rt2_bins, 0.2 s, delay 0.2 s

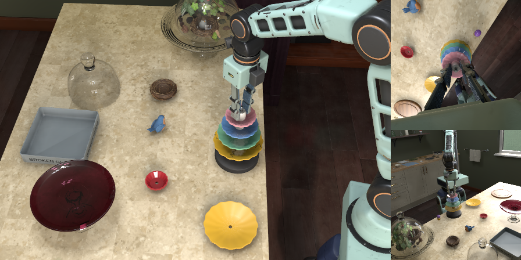R 395 -241 204, 0 0 -100, -59 -81 0, 26. Base. Camera 304 623 1143, 16 -62 -77, -97 -24 0

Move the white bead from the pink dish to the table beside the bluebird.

0 128 128 146 128 128 128 218 128 128 128
